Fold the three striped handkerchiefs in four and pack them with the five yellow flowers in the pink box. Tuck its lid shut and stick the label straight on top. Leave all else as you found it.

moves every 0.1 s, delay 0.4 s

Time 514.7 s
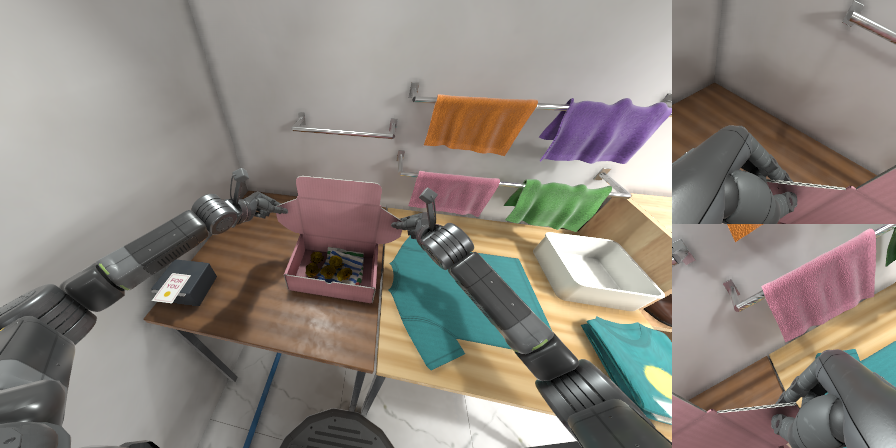C544 R544613371441557557575514564000t514542623i517554626m507544566r490542559l478540553e596610266 L460613388577557528543486411000t514460624i518448626m506455566r490458559l478460553e387587288 E508542

R496499499 L504498499501500501500
R496499499501499499500 L504498498502500501500
R495500498503498498500 L504499498503500501500
R495500498504497497500 L504499497505501502500
R495500498504497496500 L505499497506501502500
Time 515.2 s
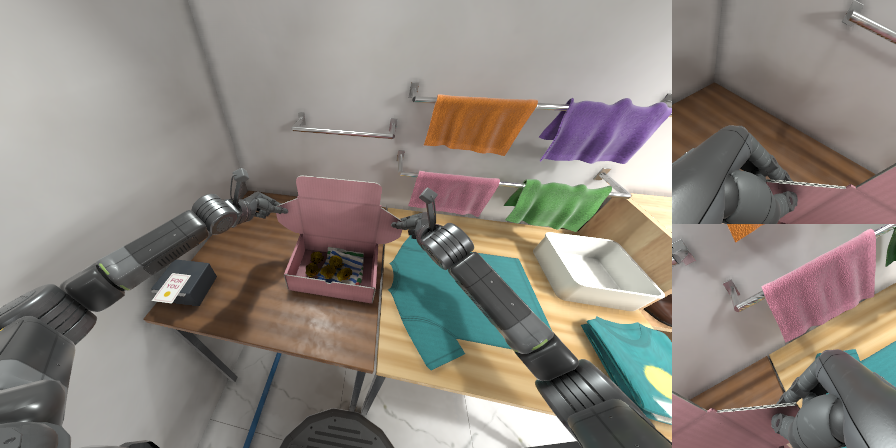C544 R544613371441557557575514564000t513542624i516554626m507545563r490543557l478541552e596610266 L460613388577557528543486411000t514460624i517448626m506455563r490457557l478459551e387587288 E508542

R495499498505497495500 L505499497507501502500
R495499498505497495500 L505499497507501502500t508486495r500500499
R495499498505497496500 L506499497507501503500
R495499498505497496500 L506498497507500503500e502505498
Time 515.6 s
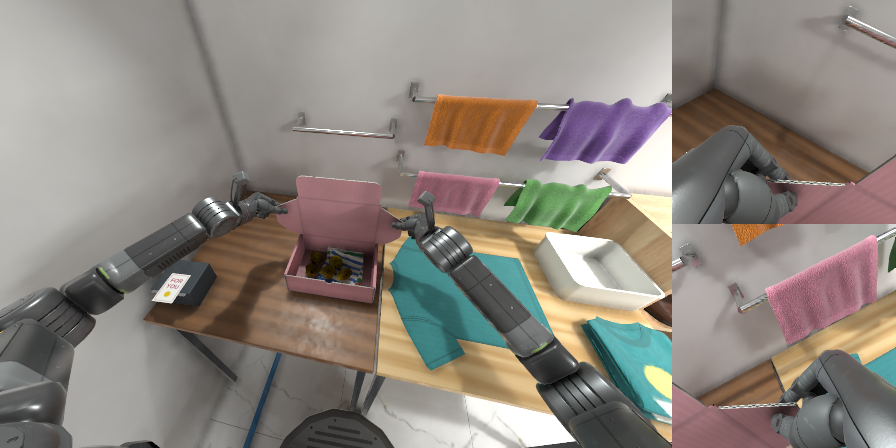C544 R543613370442557558575509566000t514542624i516554626m507545563r490543557l478541552e596611265 L460613387576557531543492410000t514460624i517448626m506455563r490457557l478459551e387588287 E508542

R494499498506497495500 L506499498507500503500e502506498
L505499498505500502500e503506498
R495500499501500499500 L506499499502499501500
R495499499499502501500 L506498499499497500500
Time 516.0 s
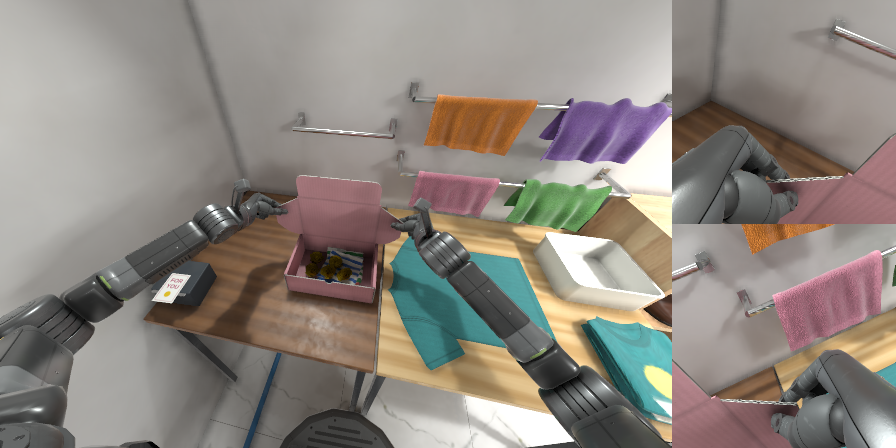C544 R543613370444557560573500568000t514543624i516555626m507545563r490543557l478541551e597611264 L461613387574557535542501409000t515460624i517448626m506455563r490457556l478459551e387590285 E508542

R494499499497504502500 L507498500497496499500
R494498499496505503500 L507498500495495498500
R493498500496505503500 L507498500495495498500
R493499500496504503500 L507498499495495499500
